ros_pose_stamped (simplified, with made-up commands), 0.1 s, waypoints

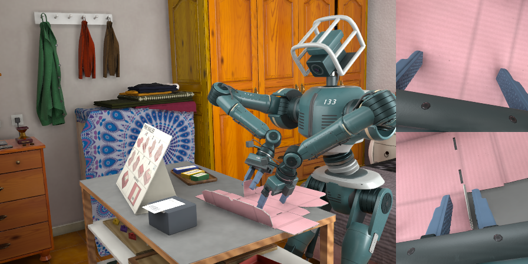R 390 -106 48, 64 -3 -77, 2 -100 5, 30. L 419 39 18, 1 -48 -88, -100 -2 0, 110. Base. Camera 1399 977 503, -58 -80 -16, -81 59 -5
right_pose: {position: {x: 0.3897, y: -0.1063, z: 0.0476}, orientation: {x: 0.941, y: 0.019, z: 0.338, w: 0.021}}
right_gripper: {position: 0.0303}
left_pose: {position: {x: 0.4193, y: 0.0388, z: 0.0179}, orientation: {x: 0.693, y: -0.677, z: 0.178, w: 0.173}}
left_gripper: {position: 0.1100}
base: {forward: 0.0000, left: 0.0000, turn_left: 0.000}

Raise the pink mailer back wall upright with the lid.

right_pose: {position: {x: 0.3945, y: -0.1063, z: 0.0429}, orientation: {x: 0.876, y: 0.032, z: 0.478, w: 0.044}}
left_pose: {position: {x: 0.4179, y: 0.0411, z: 0.0090}, orientation: {x: 0.693, y: -0.679, z: 0.168, w: 0.173}}
base: {forward: 0.0001, left: -0.0001, turn_left: 0.000}
